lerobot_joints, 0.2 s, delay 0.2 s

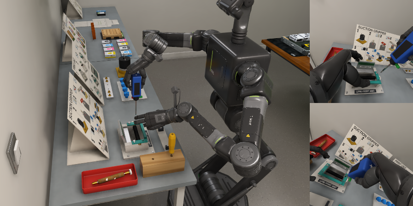R joints 84 34 -71 121 54 -97 80, 444 -76 288, 3 6 -100, 100 -1 3, 36, tips 16 20 124, 25 71 125, 7 71 125, -10 43 56, -22 42 51. L joints 48 54 -69 132 14 -50 119, 423 61 199, 20 -76 -61, -97 -22 -5, 76, tips 15 -1 124, 23 -92 125, 6 -93 125, -10 -40 66, -21 -39 59. Torso joints 342. Base. Camera 643 1067 964, -21 -81 -55, -97 24 2
{"right_j1.pos": 83.8, "right_j2.pos": 34.3, "right_j3.pos": -71.2, "right_j4.pos": 121.4, "right_j5.pos": 53.8, "right_j6.pos": -97.4, "right_j7.pos": 79.9, "right_grip.pos": 37, "right_thumb_x.pos": 15.6, "right_thumb_y.pos": 20.2, "right_thumb_z.pos": 124.2, "right_index_x.pos": 25.3, "right_index_y.pos": 70.5, "right_index_z.pos": 125.4, "right_middle_x.pos": 7.1, "right_middle_y.pos": 70.9, "right_middle_z.pos": 125.2, "right_ring_x.pos": -10.1, "right_ring_y.pos": 43.4, "right_ring_z.pos": 55.7, "right_little_x.pos": -21.9, "right_little_y.pos": 41.7, "right_little_z.pos": 51.0, "left_j1.pos": 47.6, "left_j2.pos": 54.0, "left_j3.pos": -68.7, "left_j4.pos": 132.2, "left_j5.pos": 14.3, "left_j6.pos": -50.2, "left_j7.pos": 118.9, "left_grip.pos": 79, "left_thumb_x.pos": 14.8, "left_thumb_y.pos": -1.5, "left_thumb_z.pos": 124.2, "left_index_x.pos": 23.3, "left_index_y.pos": -91.8, "left_index_z.pos": 125.4, "left_middle_x.pos": 6.2, "left_middle_y.pos": -92.5, "left_middle_z.pos": 125.1, "left_ring_x.pos": -9.6, "left_ring_y.pos": -40.1, "left_ring_z.pos": 65.6, "left_little_x.pos": -21.4, "left_little_y.pos": -39.1, "left_little_z.pos": 59.4, "t1.pos": 342.1, "forward.pos": 0.0, "left.pos": 0.0, "turn_left.pos": 0.0}

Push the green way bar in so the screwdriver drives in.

{"right_j1.pos": 85.8, "right_j2.pos": 23.6, "right_j3.pos": -73.3, "right_j4.pos": 114.2, "right_j5.pos": 53.4, "right_j6.pos": -101.9, "right_j7.pos": 82.9, "right_grip.pos": 22, "right_thumb_x.pos": 19.2, "right_thumb_y.pos": 59.1, "right_thumb_z.pos": 109.3, "right_index_x.pos": 21.6, "right_index_y.pos": 50.1, "right_index_z.pos": 119.2, "right_middle_x.pos": 5.7, "right_middle_y.pos": 52.0, "right_middle_z.pos": 117.5, "right_ring_x.pos": -10.4, "right_ring_y.pos": 42.8, "right_ring_z.pos": 55.8, "right_little_x.pos": -21.3, "right_little_y.pos": 41.3, "right_little_z.pos": 51.5, "left_j1.pos": 40.2, "left_j2.pos": 49.1, "left_j3.pos": -61.5, "left_j4.pos": 131.6, "left_j5.pos": 5.1, "left_j6.pos": -45.6, "left_j7.pos": 131.7, "left_grip.pos": 79, "left_thumb_x.pos": 14.9, "left_thumb_y.pos": -2.3, "left_thumb_z.pos": 124.2, "left_index_x.pos": 23.3, "left_index_y.pos": -91.2, "left_index_z.pos": 125.4, "left_middle_x.pos": 6.2, "left_middle_y.pos": -92.7, "left_middle_z.pos": 125.1, "left_ring_x.pos": -9.6, "left_ring_y.pos": -40.1, "left_ring_z.pos": 65.8, "left_little_x.pos": -20.9, "left_little_y.pos": -39.5, "left_little_z.pos": 59.5, "t1.pos": 342.7, "forward.pos": 0.0, "left.pos": 0.0, "turn_left.pos": 0.0}
